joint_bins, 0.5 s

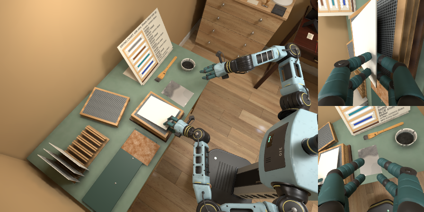R joints 113 80 -96 129 -111 75 -9, 502 -302 1050, 67 -5 -74, -38 -88 -28, 24, tips 18 -20 131, 19 20 131, -19 20 131, -19 -20 131. L joints 71 29 -84 103 22 -63 70, 599 1 924, 79 -25 -56, -54 15 -83, 0, tips 18 8 131, 19 -6 130, -19 -6 130, -19 7 131. Torso joints 642. Base. Camera 540 377 1853, 14 -43 -89, -93 -37 4

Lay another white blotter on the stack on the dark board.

128 128 128 128 128 128 128 55 128 128 128 128 128 128 128 128 128 128 128 128 129 128 128 127 131 128 127 0 128 128 128 128 128 128 128 127 129 128 128 128 128 128 128 128
